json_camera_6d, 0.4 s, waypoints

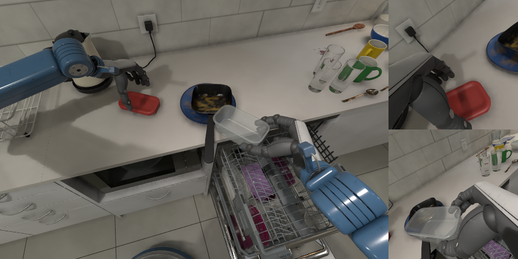R 183 16 573, -61 -6 79, 64 -63 44, 71, tips 21 15 177, 34 108 178, 9 106 178, -15 61 79, -31 59 72. L -232 -148 784, 21 60 77, -29 79 -53, 123, tips 21 7 176, 30 -136 178, 6 -140 178, -18 -136 173, -39 -133 152. Camera 1533, 0 -56 -83
{"right": {"position": [0.183, 0.016, 0.573], "rotation": [-0.465, -0.776, -0.425, 0.639, -0.627, 0.445], "gripper": 0.071, "thumb": [0.021, 0.015, 0.177], "index": [0.034, 0.108, 0.178], "middle": [0.009, 0.106, 0.178], "ring": [-0.015, 0.061, 0.079], "little": [-0.031, 0.059, 0.072]}, "left": {"position": [-0.232, -0.148, 0.784], "rotation": [0.932, 0.115, -0.344, -0.294, 0.792, -0.534], "gripper": 0.123, "thumb": [0.021, 0.007, 0.176], "index": [0.030, -0.136, 0.178], "middle": [0.006, -0.140, 0.178], "ring": [-0.018, -0.136, 0.173], "little": [-0.039, -0.133, 0.152]}}

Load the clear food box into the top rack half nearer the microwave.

{"right": {"position": [0.282, 0.046, 0.574], "rotation": [-0.431, -0.817, -0.384, 0.715, -0.568, 0.407], "gripper": 0.056, "thumb": [0.023, 0.038, 0.175], "index": [0.033, 0.099, 0.177], "middle": [0.009, 0.095, 0.175], "ring": [-0.015, 0.061, 0.079], "little": [-0.030, 0.059, 0.072]}, "left": {"position": [-0.234, -0.180, 0.736], "rotation": [0.825, -0.073, -0.561, -0.297, 0.789, -0.538], "gripper": 0.118, "thumb": [0.021, 0.004, 0.176], "index": [0.030, -0.136, 0.178], "middle": [0.006, -0.136, 0.178], "ring": [-0.018, -0.137, 0.173], "little": [-0.039, -0.136, 0.151]}}
